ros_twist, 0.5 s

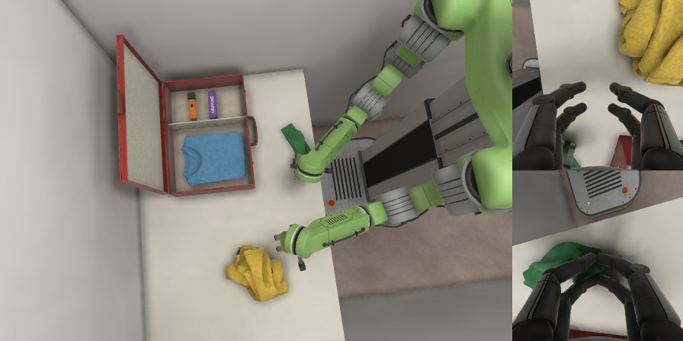R 369 18 17, -5 -21 -98, 22 95 -22, 0, tips 18 -9 144, 18 5 143, -18 5 143, -18 -6 143. L 454 282 111, 0 0 -100, 100 9 0, 33, tips 18 25 147, 18 -25 147, -18 -25 147, -18 25 147. Base. Camera 565 253 1257, -2 -19 -98, -99 11 -1

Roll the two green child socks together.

right_twist: {linear: {x: 0.000, y: -0.002, z: 0.010}, angular: {x: 0.00, y: 0.00, z: 0.02}}
right_gripper: {position: 0.000}
right_thumb: {thumb_x: 0.000, thumb_y: -0.003, thumb_z: 0.003}
right_index: {index_x: 0.000, index_y: 0.009, index_z: 0.004}
right_middle: {middle_x: 0.000, middle_y: 0.007, middle_z: 0.004}
right_ring: {ring_x: 0.000, ring_y: -0.007, ring_z: 0.005}
left_twist: {linear: {x: 0.000, y: 0.000, z: 0.000}, angular: {x: 0.00, y: 0.00, z: 0.00}}
left_gripper: {position: 0.034}
left_thumb: {thumb_x: 0.000, thumb_y: 0.000, thumb_z: 0.000}
left_index: {index_x: 0.000, index_y: 0.000, index_z: 0.000}
left_middle: {middle_x: 0.000, middle_y: 0.000, middle_z: 0.000}
left_ring: {ring_x: 0.000, ring_y: 0.000, ring_z: 0.000}
cmd_vel: {linear: {x: 0.000, y: 0.000}, angular: {z: 0.000}}
